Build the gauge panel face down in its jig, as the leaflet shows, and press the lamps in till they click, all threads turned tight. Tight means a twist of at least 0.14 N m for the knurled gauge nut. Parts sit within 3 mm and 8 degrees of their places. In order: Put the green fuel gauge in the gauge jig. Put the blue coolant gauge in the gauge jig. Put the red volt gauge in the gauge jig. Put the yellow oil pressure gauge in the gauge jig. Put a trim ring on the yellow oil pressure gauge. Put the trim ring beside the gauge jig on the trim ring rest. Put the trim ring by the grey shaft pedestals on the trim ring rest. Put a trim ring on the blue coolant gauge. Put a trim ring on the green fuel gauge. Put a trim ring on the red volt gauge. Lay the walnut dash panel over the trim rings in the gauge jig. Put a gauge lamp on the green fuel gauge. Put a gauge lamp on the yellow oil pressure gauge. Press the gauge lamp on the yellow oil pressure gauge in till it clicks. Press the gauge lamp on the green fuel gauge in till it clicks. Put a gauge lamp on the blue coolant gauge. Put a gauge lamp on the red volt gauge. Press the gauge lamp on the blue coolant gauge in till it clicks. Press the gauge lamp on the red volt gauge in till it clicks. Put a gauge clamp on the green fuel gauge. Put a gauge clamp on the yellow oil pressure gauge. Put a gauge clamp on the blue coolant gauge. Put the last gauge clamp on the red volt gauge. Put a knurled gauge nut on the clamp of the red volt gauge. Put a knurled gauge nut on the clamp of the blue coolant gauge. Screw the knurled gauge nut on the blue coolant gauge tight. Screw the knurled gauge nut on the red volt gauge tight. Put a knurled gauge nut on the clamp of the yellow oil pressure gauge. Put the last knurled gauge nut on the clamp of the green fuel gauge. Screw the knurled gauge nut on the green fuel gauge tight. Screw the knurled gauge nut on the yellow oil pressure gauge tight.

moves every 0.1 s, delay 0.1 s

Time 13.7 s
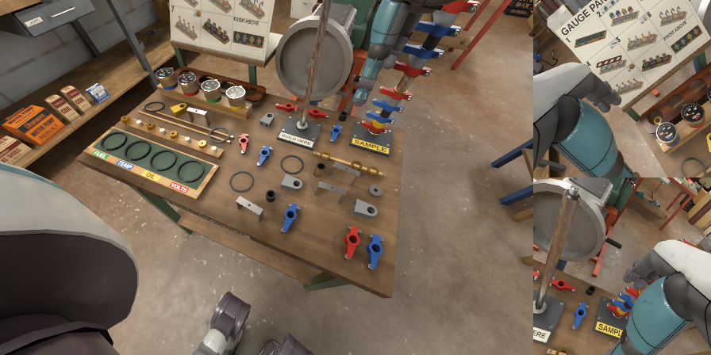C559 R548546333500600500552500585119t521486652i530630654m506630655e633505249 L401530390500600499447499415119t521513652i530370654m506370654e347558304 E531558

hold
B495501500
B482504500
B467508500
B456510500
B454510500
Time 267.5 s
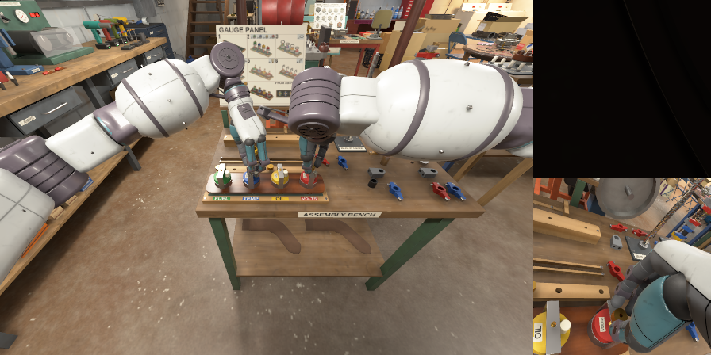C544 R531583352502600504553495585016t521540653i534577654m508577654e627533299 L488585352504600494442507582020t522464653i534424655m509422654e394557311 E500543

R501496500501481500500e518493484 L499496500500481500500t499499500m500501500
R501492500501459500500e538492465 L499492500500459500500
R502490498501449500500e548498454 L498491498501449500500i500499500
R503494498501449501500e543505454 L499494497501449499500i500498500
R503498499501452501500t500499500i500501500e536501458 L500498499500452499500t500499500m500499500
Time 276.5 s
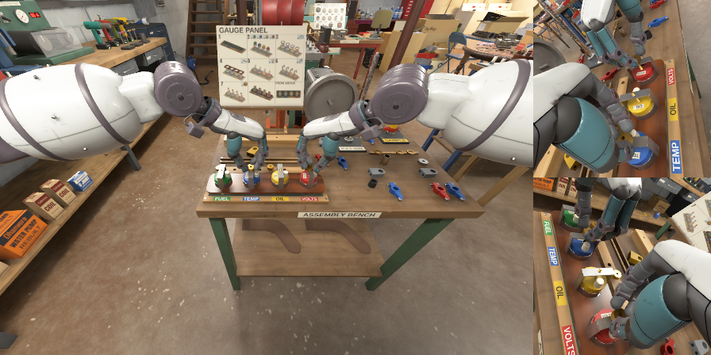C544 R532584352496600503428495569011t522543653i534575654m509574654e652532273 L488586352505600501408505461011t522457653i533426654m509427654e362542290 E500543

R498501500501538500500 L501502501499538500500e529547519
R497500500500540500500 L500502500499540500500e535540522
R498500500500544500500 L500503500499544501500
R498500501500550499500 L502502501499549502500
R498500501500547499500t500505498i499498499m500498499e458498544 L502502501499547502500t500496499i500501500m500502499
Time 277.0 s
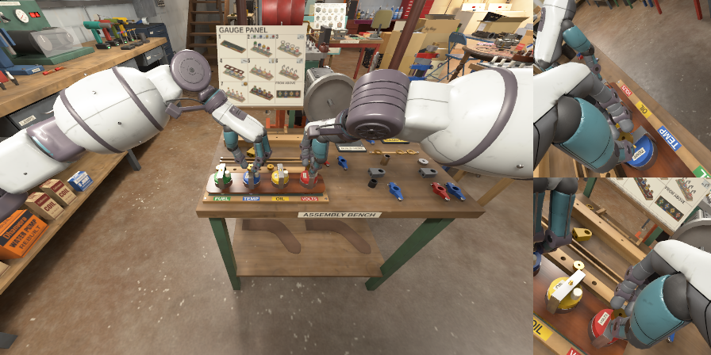C544 R531583352498600505490495599011t522543653i534575654m509574654e645534282 L488585352506600498405507530010t522457653i533426654m509427654e376558299 E500543

R498500501500538498500t500499500i500499500m500499500 L502502500499538501500t500499500i500499500m500499500
R499500501500527498500i500501500m500501500 L501502499499527502500t500501500
R499500500500518498500e479495518 L501502499500519502500i500499500
R500500500500511499500t501500500i500502500m500501500e488489510 L501501499500512502500t500500499i500499500m500498500
R500500500500505499500i500502500m500501500 Lt500500499i500498500m500498500
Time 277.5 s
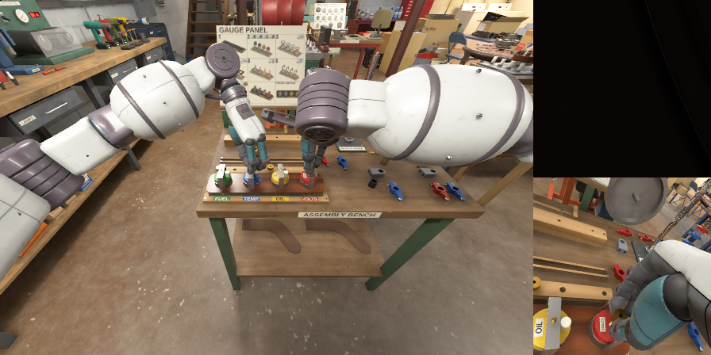C544 R531584352501600505551495586015t521541654i534576654m509576654e628533298 L488586352505600495441507580015t522461653i533425654m509427654e394558310 E500543

Rt501499500i500503500m500503500 Lt499499499i500499500m500498500
Ri500501500
Rt501499499
R500497500500488500500i500499500m500499500 L500498500500487501500t499498500e487498494
R501493500499466500500 L499493500500465501500
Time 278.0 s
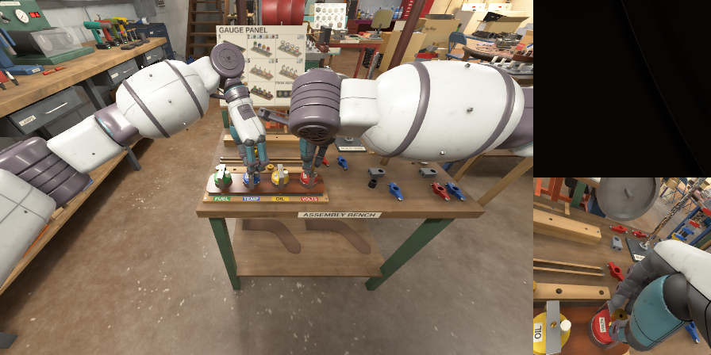C544 R531583352502600505551494586019t522539653i534578654m509579654e629532297 L488586352504600494442507581017t522462653i533424654m509424654e393558310 E500543

R502491499499450500500t500499500e546497456 L499491498501450500500t499497500e452498472
R503492498500447501500e546499452 L499493497501447499500t500499500m500499500e450497468
R502496498501450501500e538501456 L499497498501450499500t500501500i500499500e455496468
R502500501501455502500t499499500e528499465 L499500500500455498500t500502500
R502500502500459502500 L499500500501459498500i500499501m500499501
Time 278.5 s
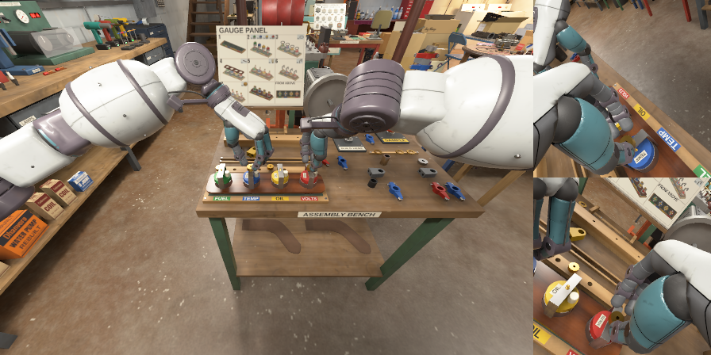C544 R531581352500600505479496598018t522539653i534577654m509577654e646531281 L488583352504600498402504518016t521460653i533424654m509424654e374556299 E500543

R502500501500462502500 L499500499501462499500i500499501
R502499501500464502500e508502489 L500499499501463499500e482490485
R502500502500465502500 L501499499501464499500e489497490
R501499502500465501500 L500499500501464499500
R500500502500464501500 L500501500501464499500
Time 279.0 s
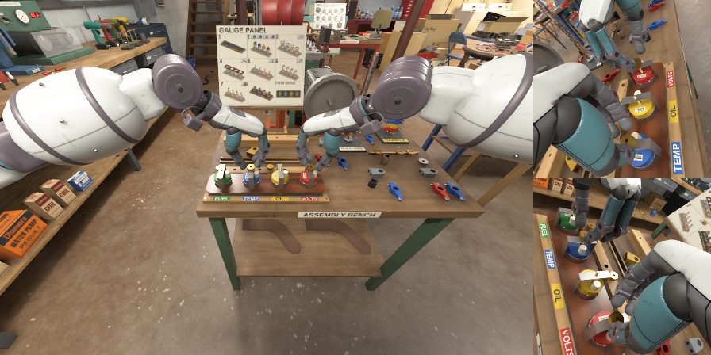C544 R532581352496600503422495562019t521538653i534577654m509577654e651531273 L488583352504600501413504452019t521461653i533423655m509423655e364553290 E500543

R500500502500463501500 L500500500501463500500
R501501502499462501500 L501500499501461500500
R501501502499460500500 L501499500501459500500
R500500502500455500500 L502499500501455500500e531498527
R499500502500450500500 L501499500501450501500
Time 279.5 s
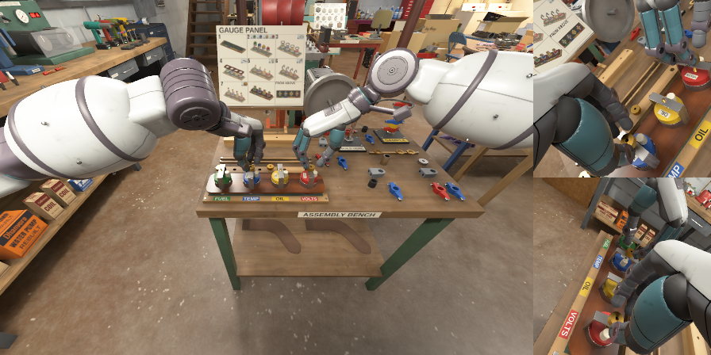C544 R532581352494600500400494500019t521538653i534577654m509577654e645538282 L488583351503600503462503407019t521461653i533423655m509423655e368554294 E500543

R499502502499455499500e462507537 L501501500501455501500
R499504502499465499500 L502503500501466501500
R499505500499473499500 L501504499500473502500
R499505500500475499500e477500519 L501505499500475502500e528493518
R500505501500476499500e478497518 L502505500500476501500i500502500m500501500e521464517
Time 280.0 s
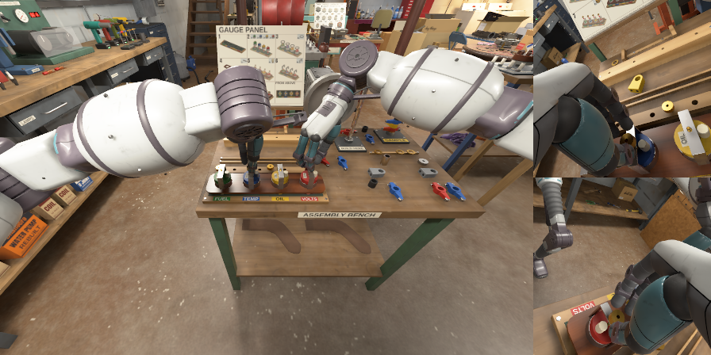C544 R532582353495600497424494435019t521538653i534577654m509577654e629542297 L488584351500600503531503405019t521461653i533423655m509423655e386556307 E500543

R500504501500484499500t500503500i500496500m500496500 L501503501500484501500t500497501i500505500m500504500e511455512
R500502500500495499500t500504500m500495500 L500500500500495501500t500496501i500506500m500505500e503468505
R500500499500503499500i500495500m500498500 L499500499500503501500t500495500i500506500m500505500
R500500500500507499500t500499501i499499500 L499500499500506501500t501497499i500502499m500501499
R501500500500508500500t501503499i499499499m500498499 L500501500500508500500t501493497i499504498m500502498
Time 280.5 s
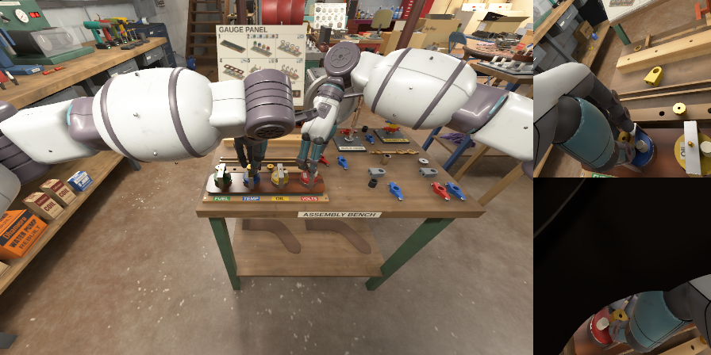C544 R531583353496600496438494422015t521540653i534574655m509575655e624542301 L488585351497600504549504413013t521460654i534426656m509426655e390541311 E500543

R501500500500509500500t501508498i499497499m500496498 L500501500500510500500t501489496i499506497m500504497e490496494
R500501499500523500500t501510497i499495498m499494497 L499500500499524500500
R500501499500543500500e537498468 L499500500499543500500e454496471
R501500498500553501500i499495499m500495499 L498500500500552499500m500503499
R501500498500552501500i499495499e542492458 L498500499500552499500e451501462
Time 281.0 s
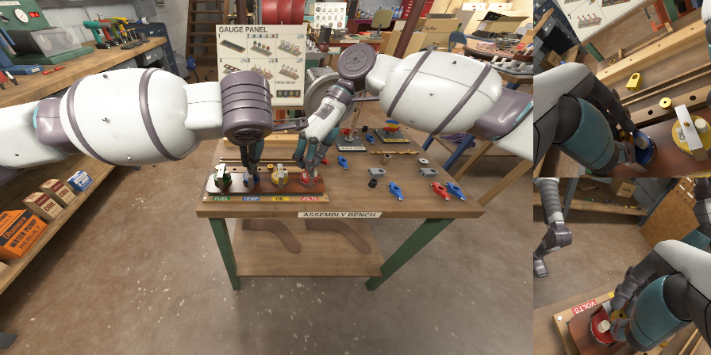C544 R532583353496600497414495449011t521542652i534573654m509573653e633541294 L488586351498600503515503401011t521459653i534427654m509427654e380540304 E500543

R500500498500549501500 L498501500500549499500
R500500498501543501500t502508498 L499500501500544499500
R500500498501539502500e521488473 L499501501499539498500e480501481
R500500499501537502500 L499501501499537498500
R500500499501536501500 L500501501499537499500
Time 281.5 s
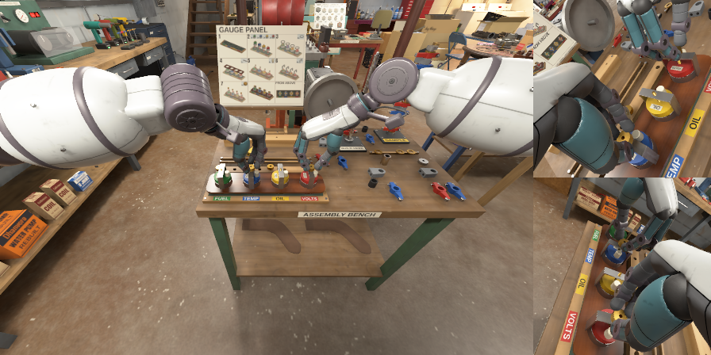C544 R532583352496600501404496529010t520542653i533572654m509573654e649536277 L488586351502600503437504423011t521458653i534427654m509426654e363540290 E500543

R499501498501535500500 L500501501499536499500
R499501499500535500500 L500501501499535499500
R499501499500535500500 L500501501499535500500e512520510
R498501499501537500500 L501501501499537500500e523538516
R498501499501539500500 L501501501499539500500e532548520
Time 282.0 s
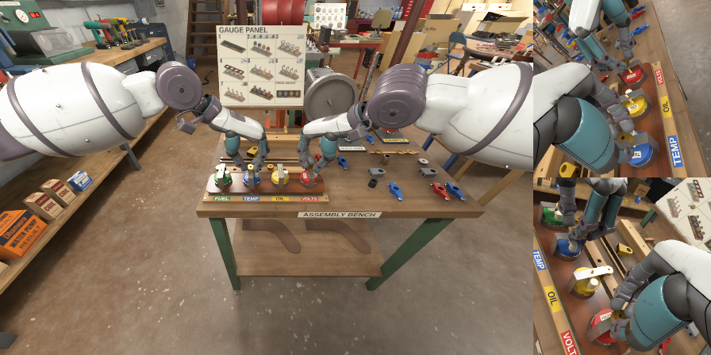C544 R532583352497600503441495580010t521542653i533572654m509573654e651533274 L488586352505600501403505476011t521458653i534427654m509426654e364544291 E500543

R498501500500541500500 L500502501499541500500
R498501500500545499500 L501502501499546501500
R498501500500550499500t502507498m499497498 L502501501499550502500t502492498i499504499
R498501500500545499500t501503499i500499499m500499499 L502501501499544502500t501497499i499502499m500501499
R498500500500535498500t500499500i500501500m501500500e464498534 L501501500499534501500t499500500i500499500m500499500
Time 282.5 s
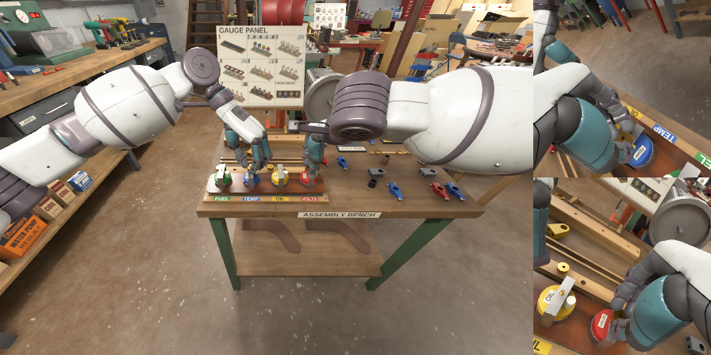C544 R531584352499600505523495597010t520542653i533572654m509573654e636534292 L488586352506600496419507558012t521459653i534427654m509427654e387559306 E500543

R498500500500524498500m501501500 L501501500500524502500t499500500
R499500500500515498500i500501500m500501500e482491515 L501500499500515502500i500499500m500498501
R500496500500490499500t501499500i500502500 L500496499500490502500t500500499i500499500m500498500e491496496
R500491499500462499500t501498500i500503500m500502500e534490469 L499492499500463502500i500498500m500498500e465496481
R502490497500449500500i500502500m500502500e546497455 L498491498501449501500e452497471
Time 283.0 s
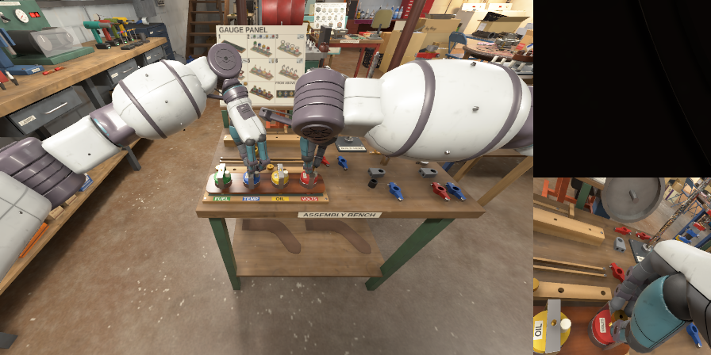C544 R531583352501600505544495589014t520540653i534574654m509575654e630531296 L489585352504600494434507575016t521461653i534426654m509425654e391557309 E500543

R503493498501449500500i500502500m500503500e542502455 L499494498501449500500i500497500e454498469
R502499499500452501500e535505460 L499499499501452499500t500501501m500499500e459497470
R502501501500457502500 L499501501501456499500
R502500502500461502500i500501500 L499500500501460499500
R502499501501463502500 L500499499501462499500t501500500e478489482
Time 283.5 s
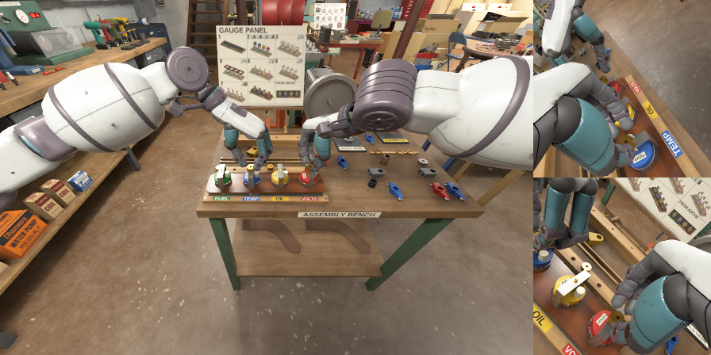C544 R531581352499600504461496592018t521539653i534577654m509578654e648531277 L488583352504600498400504500019t521461653i534423654m509423654e370555295 E500543

R502499501500463502500 L500499499501463499500
R502500502500464501500 L500499500501464499500e490498491
R501501502500465501500e495504506 L500500500501464500500
R500501502500464501500e492501511 L500500500501463500500
R500499502500463501500 L500498500502462500500
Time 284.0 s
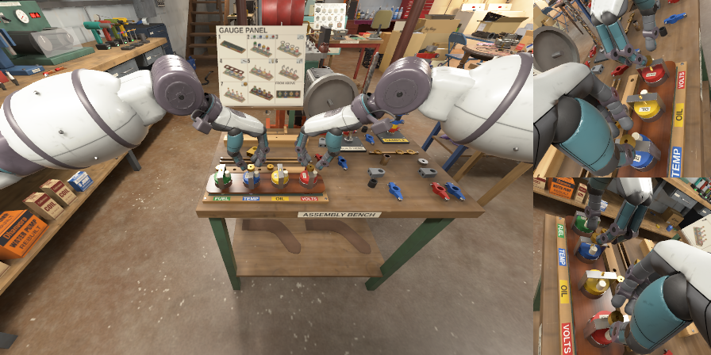C544 R532581352495600503410495544019t521539653i534577654m509578654e650533275 L488584351504600501425503434019t521461653i534423654m509423654e364552290 E500543

R500500502499461500500 L501499499501461500500
R500500502499459500500e476510529 L501498501501458500500
R500501502499454500500 L501500501501453500500
R500500502500450500500e463507539 L502499500502450501500
R499503502500457499500 L502500500502457501500
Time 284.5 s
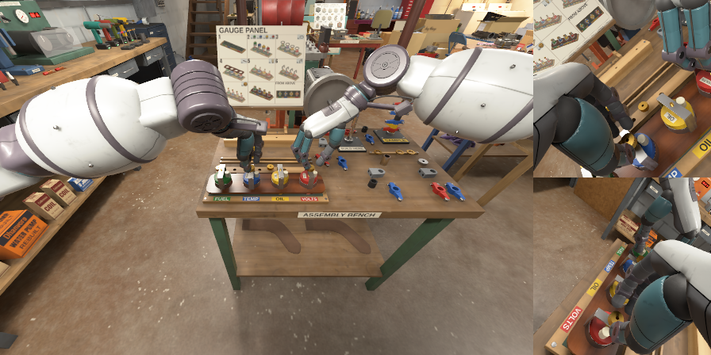C544 R532581353494600500402494480019t521539653i534577654m509578654e641537286 L488584351502600502482503402019t521461653i534423654m509423654e372553297 E500543

R499504502499467499500 L501502500501467501500
R499505500499473499500 L500504500501473502500e532502519
R499505500500475499500e477500519 L501505500501475502500e526488517
R499505500500477499500m500499500e478498517 L502504500501477501500e519463516
R499503500500486499500t501503500i500497500m500496500 L501502501501486501500t500496500i500504500m500504500e509459510
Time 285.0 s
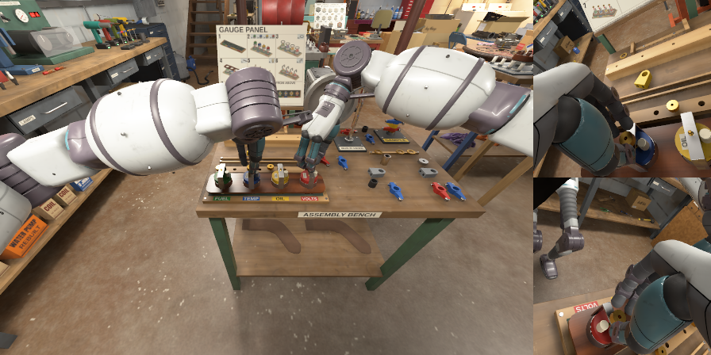C544 R532583353495600497435494424019t521539653i534577654m509578654e625539301 L488586351499600503544503410019t521461653i534423654m509423654e391549310 E500543

R499502499500497499500m500496500 L500499501500497501500e500472503
R501500500500504499500i500496500m500495500 L499499500500504501500t500496500i499504500e496487499
R501500500499507499500t500498500i500496500m500501500 L500499500500506500500t500499500i499500500m500499500e493495497
R500500500500508500500t500499500i500501500m500499499 L500500500500508500500t500495498i499502499m500501499
R500500500500511500500t501503500i499500500m499497499 L500500500500511500500t500491497i499504498m500503498
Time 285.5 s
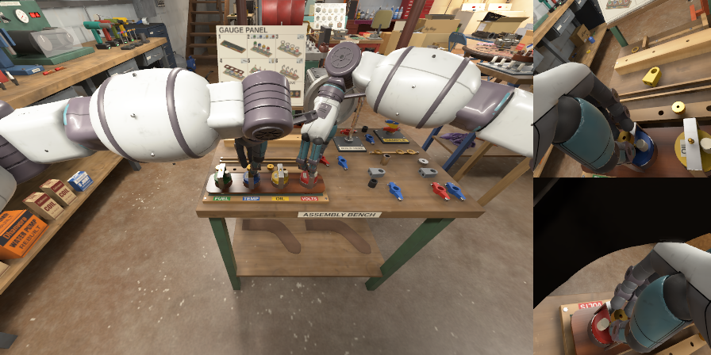C544 R532583353496600496435494424015t521539653i534574655m510576655e626539300 L488586351497600503546504411015t522460653i534424655m509425654e389541310 E500543

R501501499500527500500t501508499i499498499m499495499 L499501500500527500500t500493498i500503499m500502499
R501501499500546500500t501510498i499496499m499494498e540498465 L499501500499545500500i500504499m500502499e451497469
R501500498500553501500i500495498 L498500500499553500500t500493498m500502500
R501500498501552501500e541491458 L498500500500552499500t500492498i499503499e452501462
R500501499500548501500t502508498i499495499m500495498 L498501501500548498500m500503499
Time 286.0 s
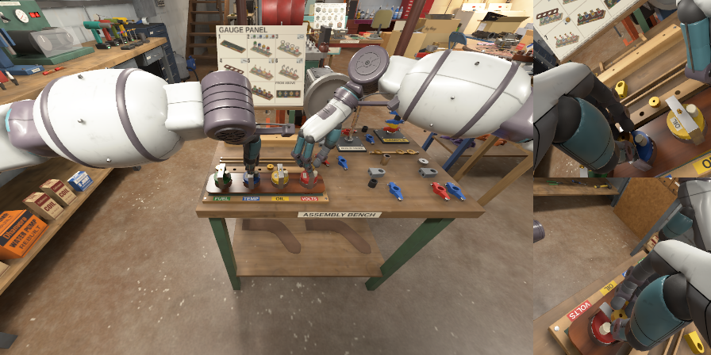C544 R532583353496600498405496470011t521542653i533574654m509573654e638539289 L488586351499600503492503400011t522457653i534426654m509426653e374540301 E500543

R500500499501542502500 L498501501500542498500t499493498i499504499
R500501498501537502500e519488475 L499501502499538498500e481501482
R500500499501535501500t502509498m500496499 L500501502499536499500
R499501499500534501500 L500502501499535499500
R499501499500534501500 L500502501499535499500
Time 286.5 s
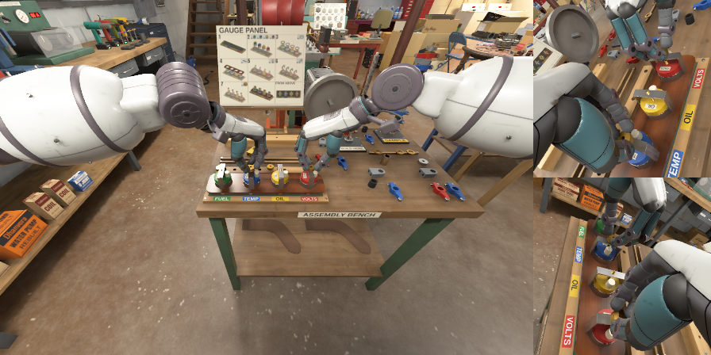C544 R532584352496600502410495543009t521543653i533573654m509572654e650533275 L488586351503600503426504433010t522457652i534427654m509427653e361540290 E500543

R499501499501534500500e503508497 L501502501499534499500
R498501499501535500500 L501502501499535499500e512521510
R498501499500537500500 L501502501498538500500e523540516
R498501500500539500500e485504520 L501502501498540500500e534549521
R498502500500542499500 L501502501499542500500
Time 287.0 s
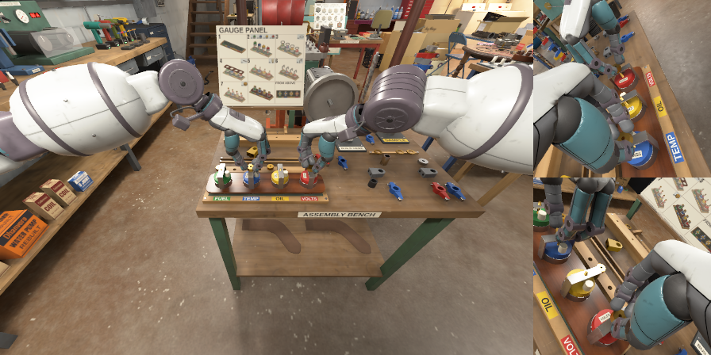C544 R531583352496600504453495588009t521543653i533573654m509572654e650533275 L488586352505600500401505490010t522457652i533427654m509427653e366549293 E500543

R498502500500547499500e469501538 L502502501499547501500
R498501500500550499500t502507498i500497499m500497499 L502502500499551501500t500493498i500502499m500502500
R498501501500544498500t501503499i500499499m500499499e459497542 L502502500498544501500t500498500i500501500m500501500
R498501501500533498500t500499500i500501500m500501500 L502502500499534501500t500501500i500499500m500499500
R498501500500523498500 L502502500499523501500
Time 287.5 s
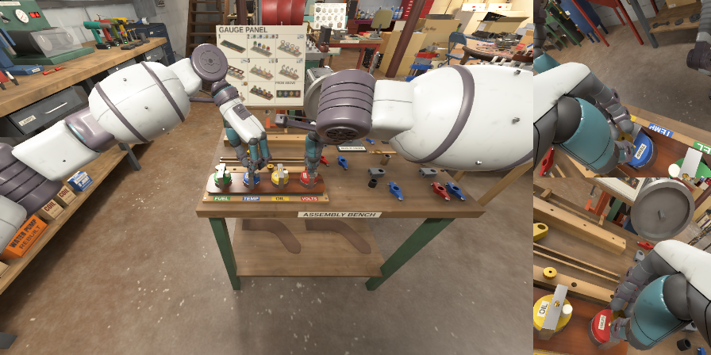C544 R531583352500600505536495593010t520542653i534572654m509572654e632534294 L488585352505600495427507568011t522459653i534427654m509428653e389557308 E500543

R499501500499516499500t501500500i500502500m500501500e482492515 L501501499499516501500i500498500m500498500
R499501500499508499500t501499500m500501500 L501501500500509501500t499499499m500498500
Rt501497500i500503500m500502500
R500501500500501499500t501497500m500503500 L501501499
Rt500498500i500503501
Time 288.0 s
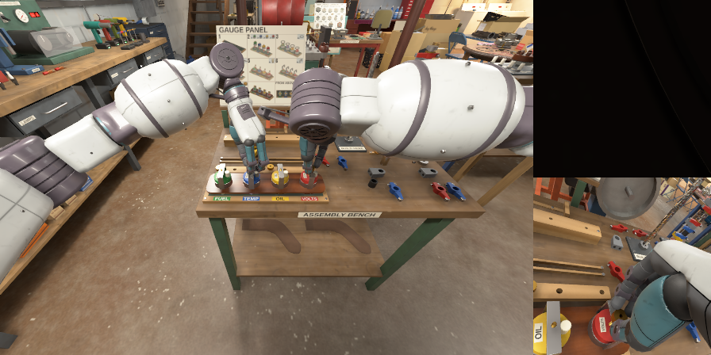C544 R531583352502600505553495585015t521540653i534575654m509575654e628532298 L488586352504600495443507582015t522461653i534425654m509425653e394557311 E500543

Ri500501500
R500499500500497500500 L500500500500497501500t499498500
R501496500500479500500e522496482 L500496500500479501500
R502491499500457500500i500501500e541494463 L500491499500457500500t499497500e461499478
R502491497500448500500t501500500e548498454 L499491497500448499500e451498470
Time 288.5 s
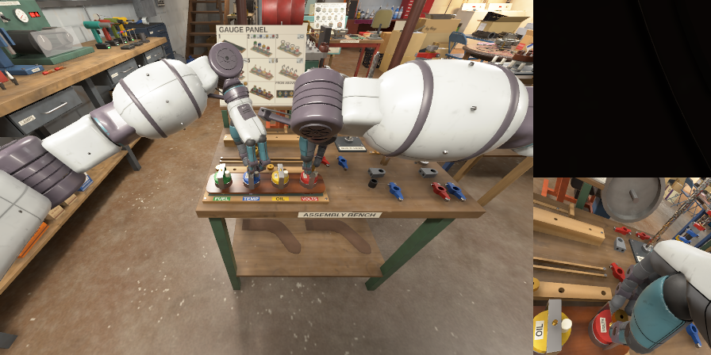C544 R531583352502600505544495590019t521538653i533577654m509577654e630531296 L488586352503600495433506574016t522461653i534425654m509425653e391557309 E500543

R502493497501449501500e542503455 L499494497500450499500t500499500e454498469
R502498499501453502500e534501460 L499499499500453499500t500502500i500498500m500499501e460495471
R502500502500458502500e526498468 L499500501501458498500t500503500m500498501
R502500502500462502500 L499499500501462498500
R501499501500464502500 L499499499501464499500
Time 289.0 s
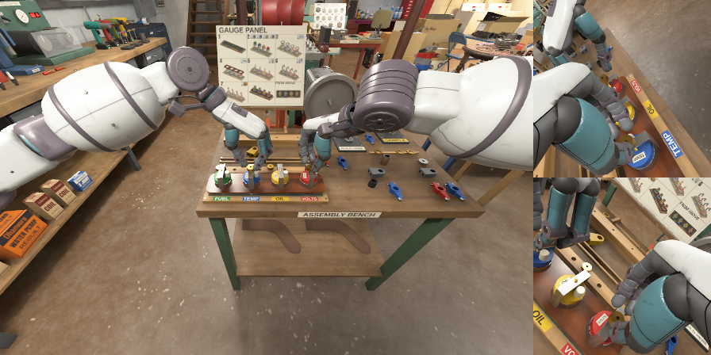C544 R531581352499600505460495592019t522538653i534578654m509577654e649530277 L488583352504600498400504498016t521460653i534424654m509424654e370555295 E500543

R502500501500464502500e505502492 L500499499501464499500t500501501
R502500501500464501500 L500500499501464499500i500499501e491498491
R501499502500465501500 L500500499501465499500
R500500502500465501500e491516512 L500500500501464500500
R500500502499463501500 L501499500501462500500
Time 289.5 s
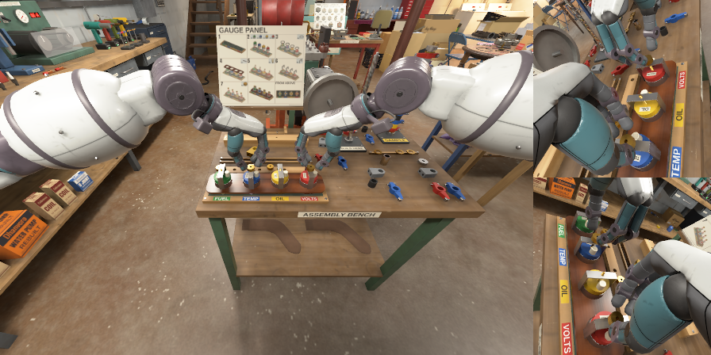C544 R532581352496600503413495549019t522538653i534578654m509577654e651532274 L488583351504600501421504439019t521462654i534422655m509423654e363553290 E500543

R501501501499461500500 L501499500501461500500
R500501502499458500500 L501500500501459501500
R499500502499453500500e469510535 L501499500501454501500
R499501502499450500500 L501499500501450501500
R499501502500457500500e464503535 L501501500501456501500e542500531
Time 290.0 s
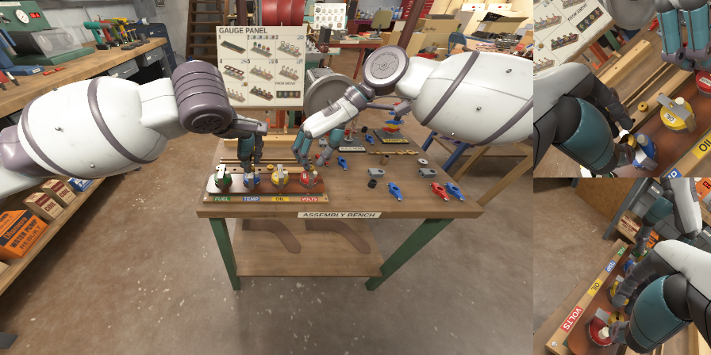C544 R532581353494600499405494470019t522538653i534578654m509577654e637541290 L488584351502600503491503400019t521462654i534422655m509423654e377554301 E500543

R499504501500467499500 L502504500501467502500
R499505500500473499500 L501505499500473502500
R499506500499474499500e475501520 L501505499500474501500e527488518
R499506501499477499500t500502500m500498500e477499517 L501505500500477501500t500497500i500504500m500501501e520462517
Rt500505500i500497500m500495500 Lt500494500i500506500m500504501e507459509
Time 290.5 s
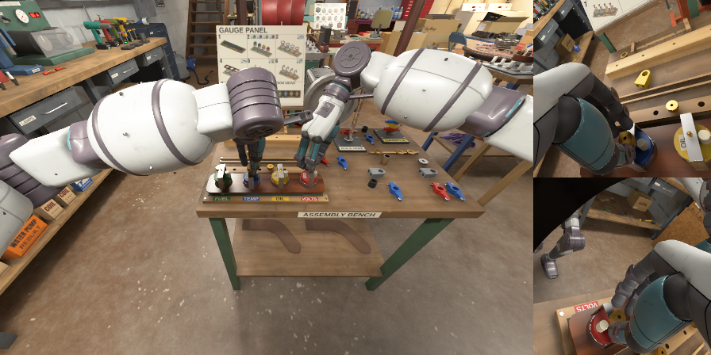C544 R532583353495600496436494423019t522538653i534578654m509577654e624541301 L489586351499600503546503411019t521462654i534422655m509423654e391548311 E500543

R500500499500499499500 L500499500500499501500t500494499i500507499e500475502
R500499499500505499500t500504500i500496500m501500500 L499499499500505501500t501499499m500501499e495490498
R500500500500507499500t500503499i500501500m500499499 L500500499500507500500t501494498m500502498
R500500500500508500500t501507498i500500499m500497498 L500500500500509500500t501490497i499505498m500504498
R501500499500513500500t501509497i499498499m499495498 L500500500499514500500m500503499
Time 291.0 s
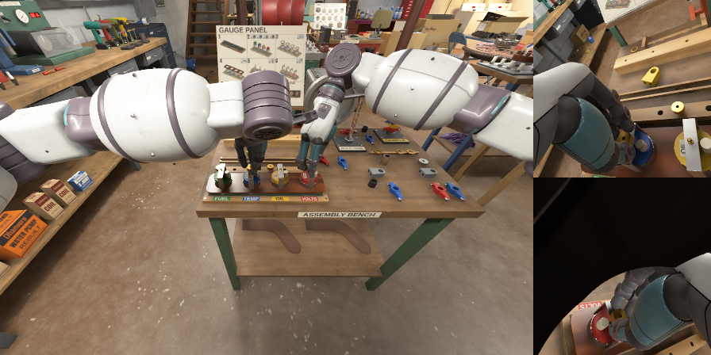C544 R532584353496600496436494423014t521541654i534576655m509575655e624541301 L488586351498600503547504412013t521459653i534427655m509425654e390541311 E500543

R501500499500531500500t501506498e528499477 L499500500499531500500t500492498e466495479
R501500498500548500500t501507498i499497499m500495498 L498500500500547500500
R500499497500552501500t501508498i499496499m500495498e544495458 L498499499500552499500t502491498m500503499e447500462
R500500498501550501500t501509498i500495499 L498500500500550499500t502490498m500504499
R500500499501546501500i500496499 L498501501500546498500t502489497i498506498e465501469
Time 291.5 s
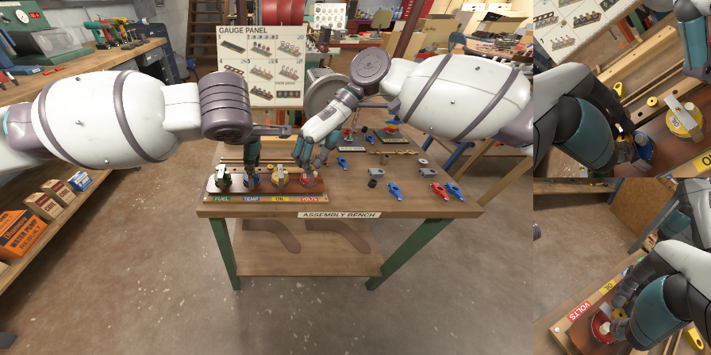C544 R532584353496600499402496481012t522542653i533576654m509574654e642540285 L488586351499600503480503402011t521458653i534427655m509426654e369540296 E500543

R500499498501541502500 L499501501499542498500
R499500498501537502500e519488476 L499501501499538498500m500504498
R499500499501536501500 L499501501499536498500
R499500499500536501500 L500501501499536499500
R499500499500535501500 L500501501499535499500
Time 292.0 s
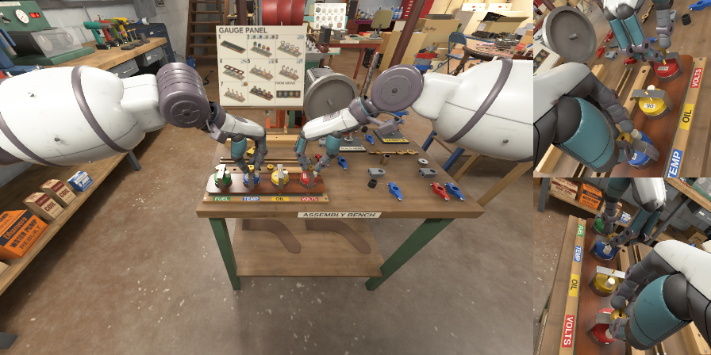C544 R532584352496600502410495544012t522542653i534575654m509574654e650535275 L488586351503600502424504435011t521458653i533427655m509426654e361540289 E500543

R498500499501535501500 L501501501499535499500
R498500499501536500500 L501501501499536499500e517527513
R498500499501538500500 L501501501499538500500e526544518
R498500500500539499500 L500502501499539500500e534546521
R498500500500542499500 L501502500499542500500
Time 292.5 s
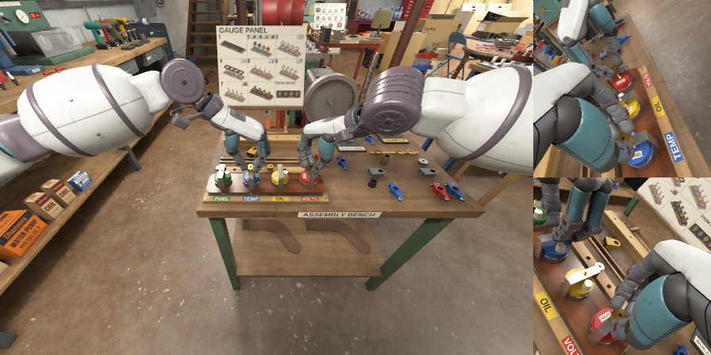C544 R532584352497600504462495592012t522542653i534575654m509574654e648533277 L488586352505600499400505501011t521458653i533428654m509427654e371556296 E500543

R497500501500547499500 L501501500499548501500
R498500501500549499500t500507498m500497499 L502501500499550501500t501492498i500503499m500502499
R498500501501542499500t500502500i500499500m500499500e461498539 L502501500499542501500t500498500i500501500m500501500
R498500501501531498500t501500500i500501500m500501500 L502501500499531502500t499500500i500499500m500499500
R499500500500521498500t501500500 L502501499499521502500t499500500
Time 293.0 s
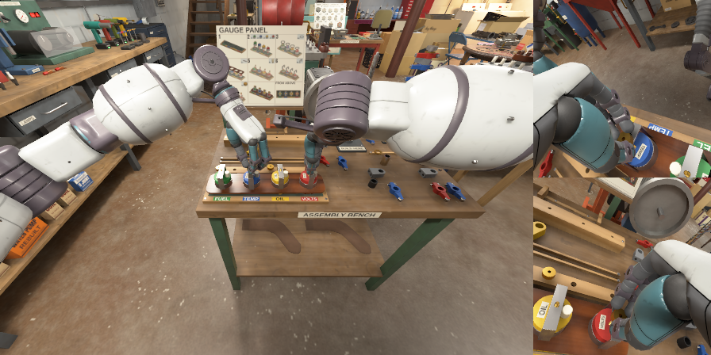C544 R531584352499600505532496595013t521541653i534574654m509574654e635533292 L488586352506600495425507566012t522459654i534427655m509427653e387559306 E500543

R500499500499509498500i500502500m500501499e488491510 L501500499499509502500t499500499i500499500m500498500
R500495500500482499500t501500499i500502500e515486487 L500496500500482502500t499499499i500498500m500498500e484496492
R501490499500458499500t501499499m500501500e539490464 L500491499501457502500t499500499i500497500m500497500e460495478
R503491497500449500500e546500454 L499491497501448501500m500499500e451496470
R503495498501450501500t500499500i500499500e540504456 L499495497500450500500i500498500m500499500e454497469
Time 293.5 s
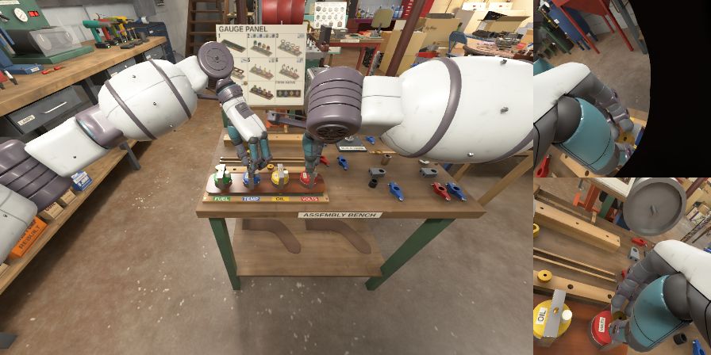C544 R531581352501600505513495599017t522540653i534577654m509576654e641529286 L488584352504600496414505550017t522461653i534424654m509424654e381557303 E500543

R502500500501453501500m500501500e532506462 L499500500500454499500m500499501e460496471
R502501502500458501500i500500501 L499501501501458499500
R501500502500461502500t499499500m500501500 L499500500501461499500
R501500501500463502500 L499499498501462499500
R502499501500464502500e506502492 L500499499501463499500
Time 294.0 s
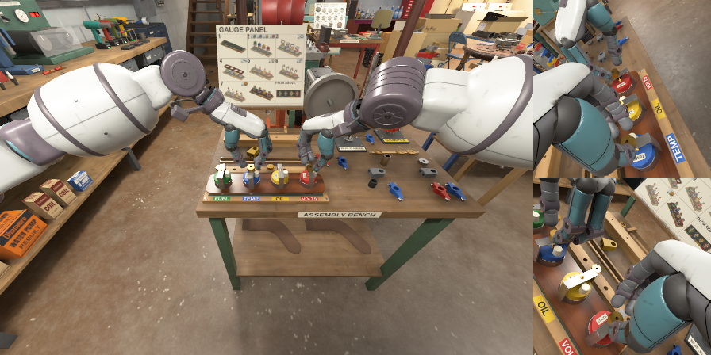C544 R531581352498600504445495583018t522539653i534577655m509577654e650531275 L488583352504600499402504482019t521462653i534423655m509423655e368554293 E500543

R502500501500465501500 L500499499501464499500e492498492
R501500502500465501500 L500500500501465500500
R500501502499464501500e491505513 L500501500501463500500
R500501502499462500500 L500500500501461500500
R501500502500461500500 L501500500501460500500
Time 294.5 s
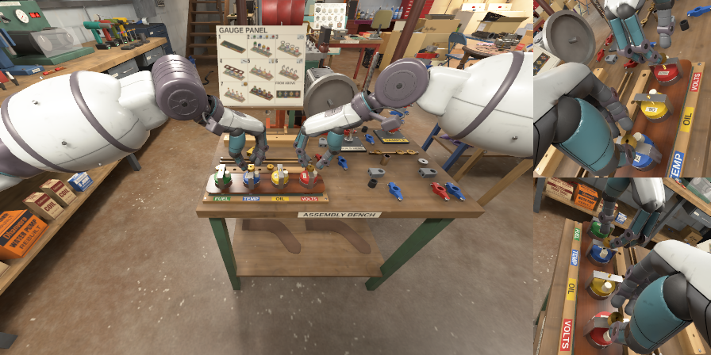C544 R532581352495600502404494528019t521538653i534577655m509577654e648534278 L488583351504600501437503422019t521462653i534423655m509422655e365553291 E500543

R500500502499457500500e474511531 L501499500501457501500
R500501502499452500500 L501499500501452501500
R499501502499451500500e461506540 L501499500501451501500e543499533
R498504501499460499500 L501502500501460501500
R498504501500470499500 L501503500501469502500
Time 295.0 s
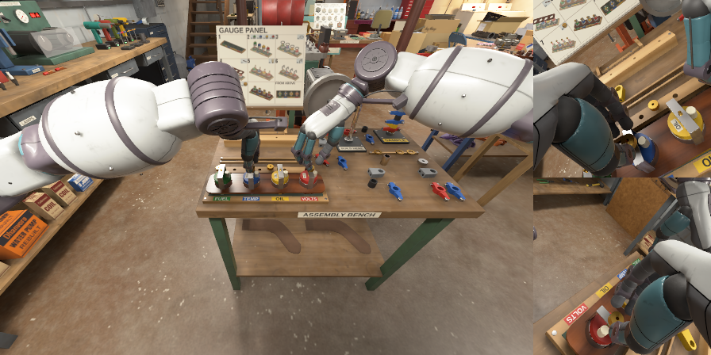C544 R532581353494600498410494457019t521538653i534577655m509577654e636538291 L488584351501600502504502400019t521462653i534423655m509422655e378554302 E500543

R499505500500474499500 L501505499500474502500e530503518
R500506500499475499500 L502505499500475501500e523481517
R499506501499479499500t500502500i500497499m500498500 L502504500501479501500t500498500i500502500m500502500e516459515
Rt500504500i500494499m500496500 L500502501t500495500i500505500m500505500e508461509
R500501500500499499500t500504500i500495500m500499500 L500500500500500501500i500499500m500505500e500477502
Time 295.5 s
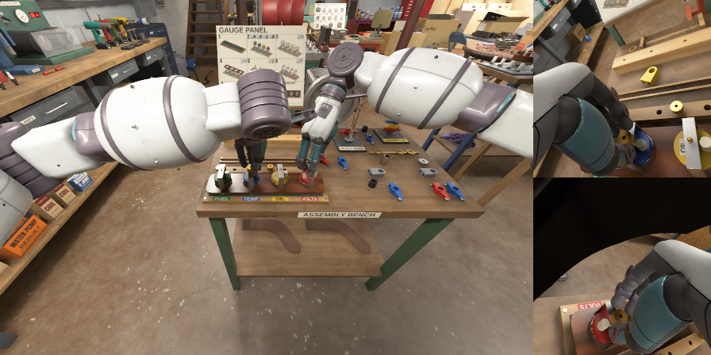C544 R532584353495600496439494421018t521538653i534577655m509577654e624540301 L489586351499600503550503413019t521462653i534423655m509423655e391547311 E500543

R501500499500505499500t500504500i500501500m500502500 L499499499499505501500t500499500i500498500m501500500e495490498
R501500500500507499500t500501500i499500500m500499500 L499499500500507500500t500498499i499503499m500502499
R501500500500509500500t501504499i499498499m500496499 L500500500500509500500t500494498i499506499m500504498
R500500499500515500500t501506498i499496499m500495499e514498489 L500501500500515500500t500496499i500504500m499503499
R500501499500533500500t501506498 L499501500500533500500i500503499
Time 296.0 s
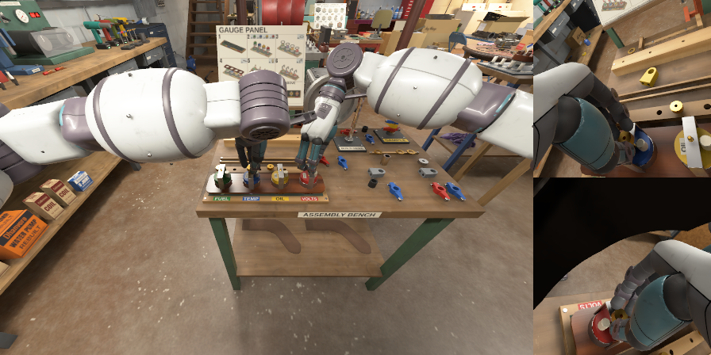C544 R532584353496600496434494425013t521542653i533574655m509576654e626540300 L488586351498600503543504410013t522458653i533425655m509426654e389541310 E500543

R501500499500548500500t501507498i500497499m500496499e542495463 L499500500499548499500t500495499m500502499e449498466
R501500498501552501500t501508498i499496499 L498500500500552499500t500494498
R500500498501550501500m499496498e539491459 L498500500500550499500t499493498i499503499e457501465
R500501498500546502500m499495498 L499502501500546498500t499492498i499505499m500502499
R500501499500540502500t502507498i500497499 L500501501499541498500t499493498m500503499
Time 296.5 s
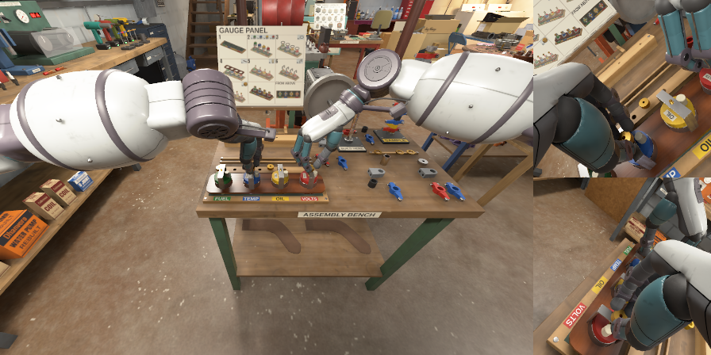C544 R532584353496600499400496491010t520543652i533572654m509574654e643537284 L488586351500600503470503405010t523457652i534425654m509427654e368540296 E500543

R500501499501536501500t502503500i500499500m500498500e518487477 L500502501499537498500m500503499e485501485
R499501499501535501500 L500502501499535499500t498492498m500504499
R499501499501535501500 L500502500499535499500t498493498m500502500
R500502499500534501500 L501502501499535499500t498492497i499505498m500503499
R499502499501533500500e501510499 L501503501499535499500i499506498
